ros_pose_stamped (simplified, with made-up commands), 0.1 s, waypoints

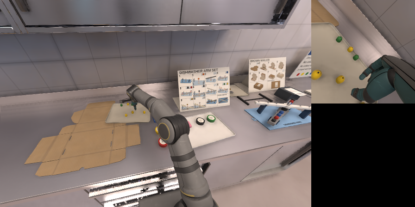R 660 158 61, 0 0 -100, 100 -7 0, 13, tips 12 21 104, 13 57 105, 5 37 62. Base. Camera 25 142 564, 78 -16 -61, -20 -98 0
pose: {position: {x: 0.6598, y: 0.1579, z: 0.0609}, orientation: {x: -0.730, y: -0.683, z: -0.001, w: 0.000}}
gripper: {position: 0.0129}
thumb: {thumb_x: 0.0124, thumb_y: 0.0214, thumb_z: 0.1043}
index: {index_x: 0.0128, index_y: 0.0572, index_z: 0.1052}
middle: {middle_x: 0.0052, middle_y: 0.0368, middle_z: 0.0623}
base: {forward: 0.0000, left: 0.0000, turn_left: 0.000}

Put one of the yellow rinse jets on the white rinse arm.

pose: {position: {x: 0.6665, y: 0.1666, z: 0.0558}, orientation: {x: -0.730, y: -0.684, z: -0.003, w: -0.002}}
gripper: {position: 0.0132}
thumb: {thumb_x: 0.0125, thumb_y: 0.0213, thumb_z: 0.1044}
index: {index_x: 0.0121, index_y: 0.0581, index_z: 0.1057}
middle: {middle_x: 0.0056, middle_y: 0.0368, middle_z: 0.0625}
base: {forward: 0.0000, left: -0.0001, turn_left: 0.000}
